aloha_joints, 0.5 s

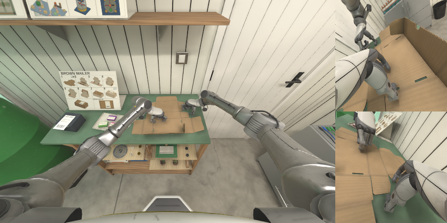R joints 51 34 -55 58 102 -44 -46, 743 -153 8, -2 22 -97, 54 82 18, 27, tips 15 21 122, 17 81 124, 6 47 81, -11 44 72. L joints 36 19 -33 80 61 -71 -44, 648 64 6, 1 -1 -100, -17 98 -1, 27, tips 15 -21 122, 17 -81 123, 6 -47 80, -11 -44 71. Torso joints 858. Base. Head 0 48. Camera 131 0 696, 67 0 -74, 0 -100 0
[0.633, 0.337, -0.583, 1.403, 1.065, -1.241, -0.768, 0.26, 0.015, -0.021, 0.122, 0.017, -0.081, 0.123, 0.006, -0.047, 0.080, -0.011, -0.044, 0.071, 0.897, 0.585, -0.958, 1.019, 1.779, -0.759, -0.803, 0.26, 0.015, 0.021, 0.122, 0.017, 0.081, 0.124, 0.006, 0.047, 0.081, -0.011, 0.044, 0.072, 0.858, 0.000, 0.000, 0.000, 0.000, 0.837]

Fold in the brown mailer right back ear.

[0.634, 0.328, -0.599, 1.370, 1.052, -1.235, -0.774, 0.32, 0.015, -0.020, 0.122, 0.015, -0.091, 0.127, 0.006, -0.047, 0.080, -0.011, -0.044, 0.071, 0.903, 0.564, -0.970, 1.020, 1.756, -0.743, -0.774, 0.26, 0.015, 0.021, 0.122, 0.017, 0.081, 0.123, 0.006, 0.046, 0.080, -0.011, 0.044, 0.072, 0.857, 0.000, 0.000, 0.000, 0.000, 0.836]
